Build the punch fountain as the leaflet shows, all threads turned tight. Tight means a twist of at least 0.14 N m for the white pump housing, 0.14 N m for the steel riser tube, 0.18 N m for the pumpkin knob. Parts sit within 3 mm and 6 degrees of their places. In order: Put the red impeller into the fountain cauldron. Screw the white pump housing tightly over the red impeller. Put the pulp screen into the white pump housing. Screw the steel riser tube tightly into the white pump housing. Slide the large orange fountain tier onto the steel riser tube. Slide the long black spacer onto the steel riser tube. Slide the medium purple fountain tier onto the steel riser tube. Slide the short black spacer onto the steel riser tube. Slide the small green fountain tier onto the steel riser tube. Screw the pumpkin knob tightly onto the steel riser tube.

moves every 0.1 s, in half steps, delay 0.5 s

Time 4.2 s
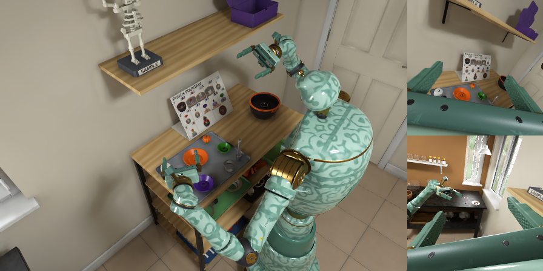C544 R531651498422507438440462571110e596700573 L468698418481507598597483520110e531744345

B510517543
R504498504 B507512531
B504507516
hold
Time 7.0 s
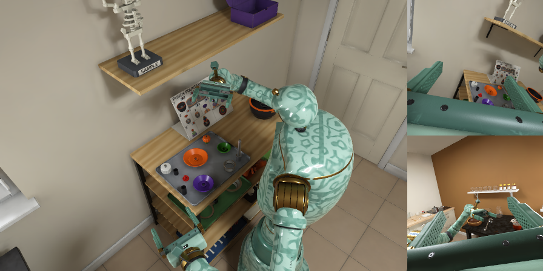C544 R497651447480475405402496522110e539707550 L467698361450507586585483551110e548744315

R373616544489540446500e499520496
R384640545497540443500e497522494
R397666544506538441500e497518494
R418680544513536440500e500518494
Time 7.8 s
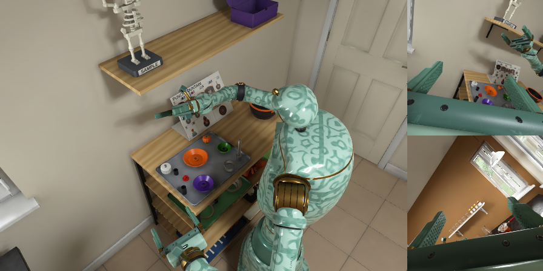C544 R450683461425477437439561551110e538715547 L467698361450507586585483551110e548744315

R537702550557506444500e495506491
R555692555561498445500e495506491
R565666557558490451500e495504491
R568640557553486455500e493500493
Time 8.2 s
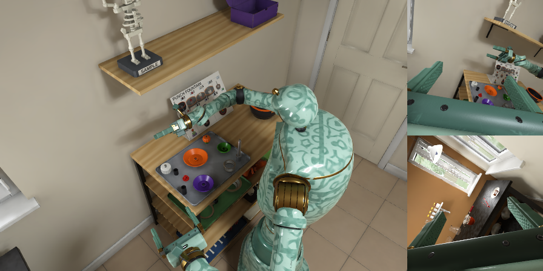C544 R439724470413523456481567571110e538719546 L467698361450507586585483551110e548744315

R565608552545486460500e493502493
R556578541534488466500
R545554532524490476500
R529534523515494484500
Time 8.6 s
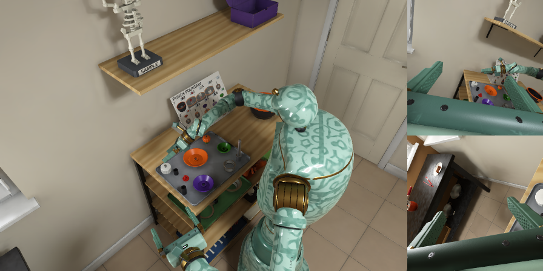C544 R447766481430568477504535594110e537721544 L467697361450507586585483551110e548743315

R514516512508498490500
R505504503
hold
hold
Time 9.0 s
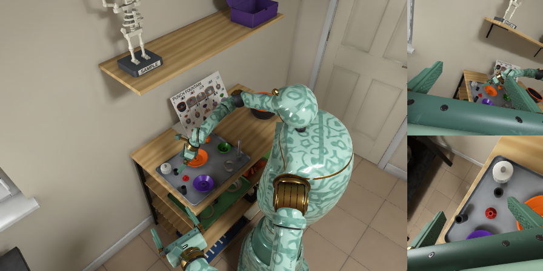C544 R460787491453588495500505600110e536721543 L467698361450507586585483551110e548744315

hold
hold
R497516500500500500460
R496534501500500500460
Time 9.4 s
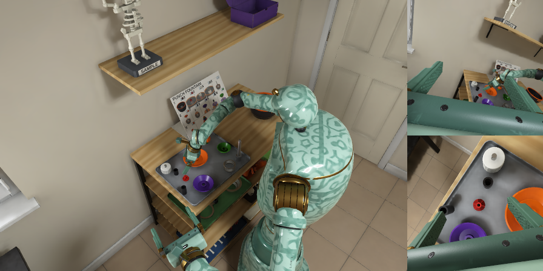C544 R463791494458591499498500600110e536721543 L467698361450507586585483551110e548744315

R494556503500500500460
R493564501500500500460
R496558501500500500463
R499542501
R501522501
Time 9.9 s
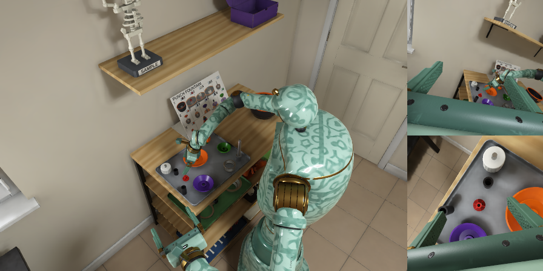C544 R462794494458591499498500600077e536723542 L467698361450507586585483551110e548744315

hold
R500498500
hold
hold
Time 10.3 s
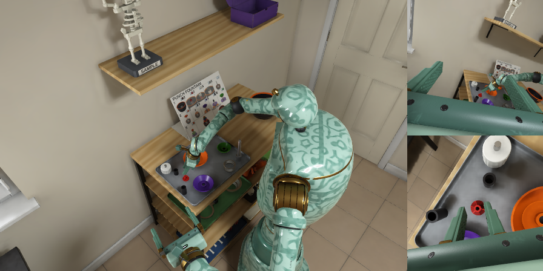C544 R461806494458591499498500600031e536730538 L467698361450507586585483551110e548744315

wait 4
R500510500
R499524499501500501500
R499536499
R499540499
R500534500
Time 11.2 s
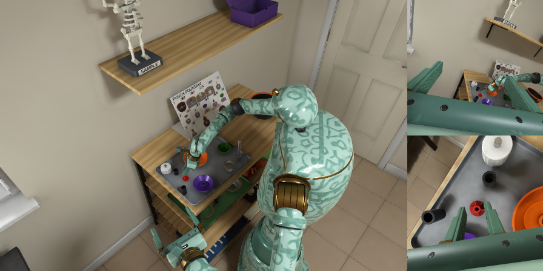C544 R461807494458591499498500600031e536730538 L467698361450507586585483551110e548744315

R501524499
R501512501
hold
hold
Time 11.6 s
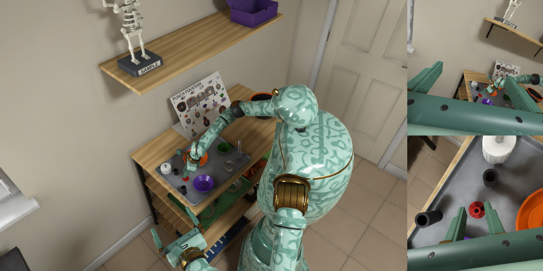C544 R461813494458591500498499600031e536734535 L467698361450507586585483551110e548744315

R500498500499500501495
hold
R501500499500500500495
hold
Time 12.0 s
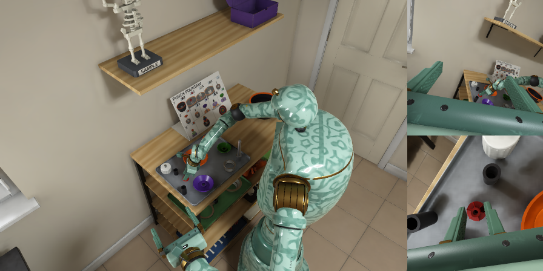C544 R461817494458591500498499600031e536736534 L467698361450507586585483551110e548744315

R500500500500500500495
hold
R501498501500500500495
hold
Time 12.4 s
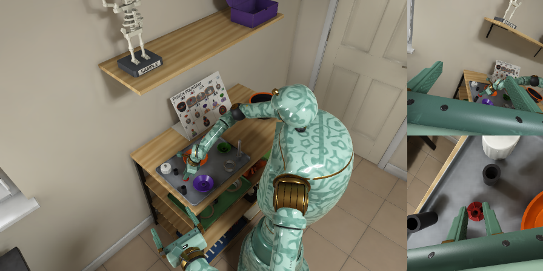C544 R461816494457590499498500600021e536736534 L467698361450507586585483551110e548744315

hold
hold
R500484500500500500495
R503466503
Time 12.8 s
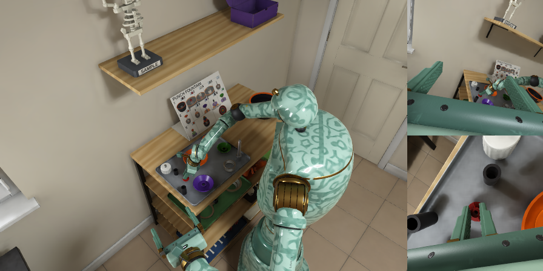C544 R461817494457590499498500600015e536736534 L467698361450507586585483551110e548744315

R519448518500504500500
R536444537500508500500
R555454561500514500500
R569474577499518499500
R576484585499522499500
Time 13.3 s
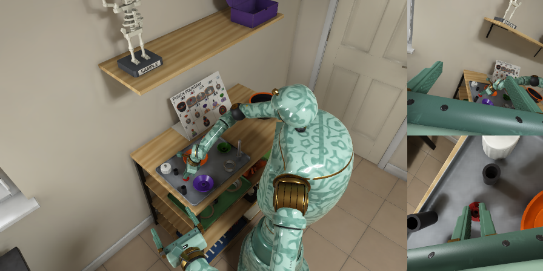C544 R461814494457590499498500600015e536734536 L467698361450507586585483551110e548744315

R577486586501524499500
R576484585501526499500
R577486586501526499500
R577486586499528499500
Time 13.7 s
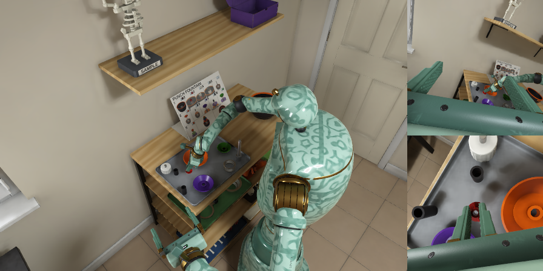C544 R469805503457590502505500600015e545728550 L467698361450507586585483550110e548744315

R579486588499528499500
R577486586501530499500
R577486586501530499500
R576484585500530500500
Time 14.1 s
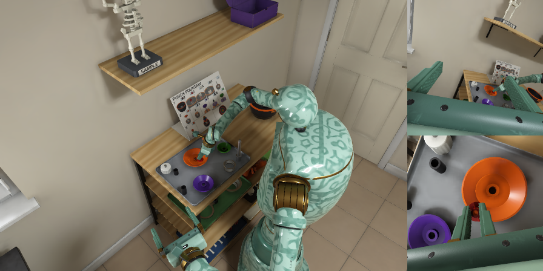C544 R485801521458590510522500597015e560725562 L467698361450507586585483550110e548744315

R577484586500530500500
R579486585500530500500
R578486584500532497500
R576484585500532497500
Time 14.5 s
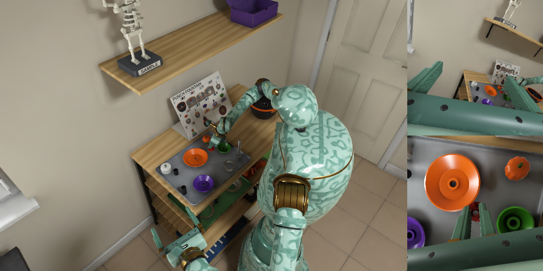C544 R501798539461590518542500591015e578720571 L467697361450507586585483550110e548744315

R576484585500530500500
R577484586500530500500
R578484584500530500500
R578484584501532499500
